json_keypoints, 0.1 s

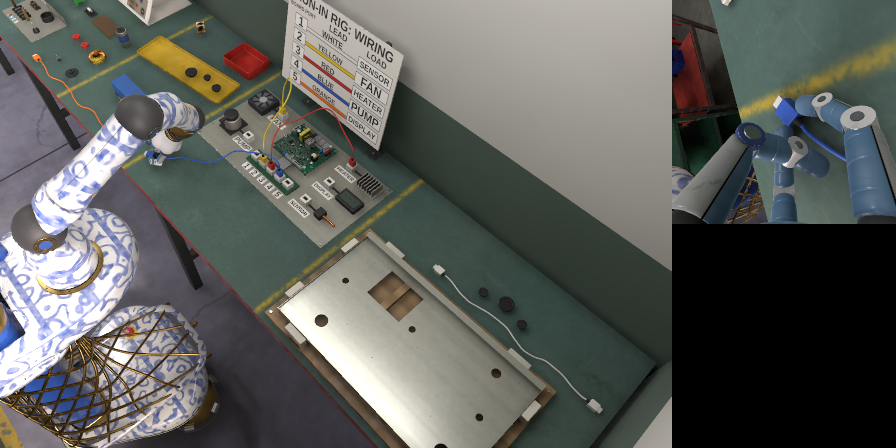R 425 251 843, -36 58 -73, 39 -62 -68, 31, tips 0 29 103, 18 10 147, -18 10 146. Base. Camera 86 -948 2118, 37 41 -83, 74 -67 0
{"arm": {"points": [468.4, 182.1, 931.1, 414.9, 266.9, 860.5, 434.9, 235.8, 826.1], "thumb": [0.0, 28.6, 102.5], "index": [18.1, 10.1, 146.5], "middle": [-17.7, 10.5, 146.3]}, "base": [0.0, 0.0, 0.000]}

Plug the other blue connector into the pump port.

{"arm": {"points": [467.7, 183.4, 929.4, 414.3, 268.2, 858.7, 434.3, 237.1, 824.3], "thumb": [0.0, 28.4, 101.9], "index": [18.1, 10.2, 146.5], "middle": [-17.7, 10.6, 146.3]}, "base": [-0.2, -0.2, 0.000]}
